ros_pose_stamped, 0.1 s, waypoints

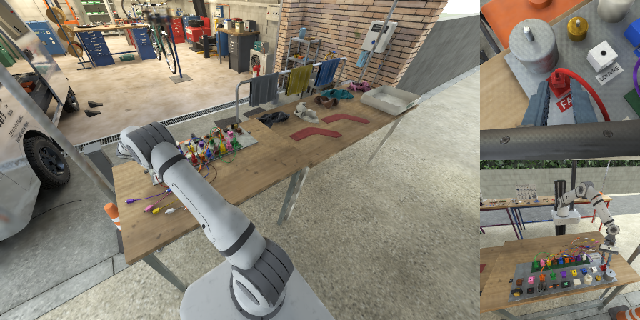R 823 136 61, 53 -30 -79, -50 -87 -1, 24. Base. Camera -7 106 708, 60 -39 -70, -54 -84 0
pose: {position: {x: 0.8235, y: 0.1364, z: 0.0608}, orientation: {x: 0.914, y: -0.246, z: 0.313, w: 0.079}}
gripper: {position: 0.0236}
base: {forward: 0.0000, left: 0.0000, turn_left: 0.000}

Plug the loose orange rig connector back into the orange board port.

pose: {position: {x: 0.7960, y: 0.1528, z: 0.1209}, orientation: {x: 0.913, y: -0.247, z: 0.315, w: 0.080}}
